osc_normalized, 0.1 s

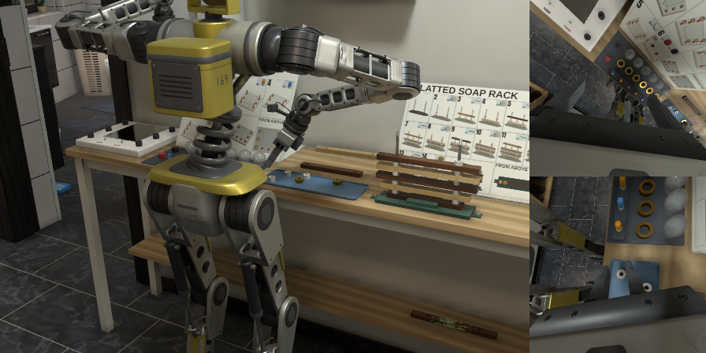R 271 -8 66, -15 54 -83, 96 26 0, 27. L 320 380 315, 0 0 -100, 48 -88 0, 110. Base. Camera -1189 -851 670, 80 47 -36, 50 -87 -4

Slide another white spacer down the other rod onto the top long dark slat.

[0.000, 0.000, 0.000, 0.000, 0.000, 0.000, 0.50, 0.000, 0.000, 0.000, 0.000, 0.000, 0.000, -1.00, 0.000, 0.000, 0.000]
